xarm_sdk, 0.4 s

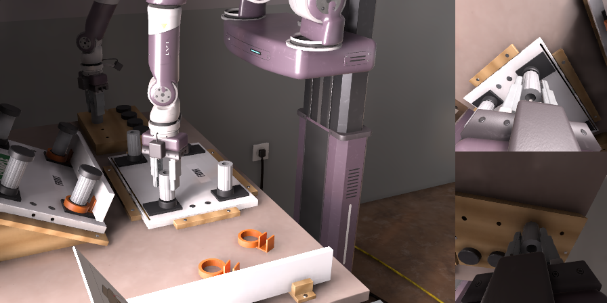R 461 -433 78, -1 1 -100, 35 -94 -1, 35. L 422 159 85, 1 1 -100, 68 -74 0, 35. Base. Camera 772 1274 671, -38 -83 -40, -91 41 1
right.set_servo_cartesian([461.3, -433.1, 78.2, -179.5, 0.3, 20.5])
right.set_gripper_position(314)
left.set_servo_cartesian([421.7, 158.6, 84.7, -179.7, -0.8, 42.7])
left.set_gripper_position(314)
base.move(0.0, 0.0, 0.0)

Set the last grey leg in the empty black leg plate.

right.set_servo_cartesian([461.8, -433.7, 87.9, -179.5, 0.3, 20.5])
right.set_gripper_position(226)
left.set_servo_cartesian([421.6, 157.3, 82.1, -179.2, -0.5, 30.6])
left.set_gripper_position(228)
base.move(0.1, 0.0, 0.0)
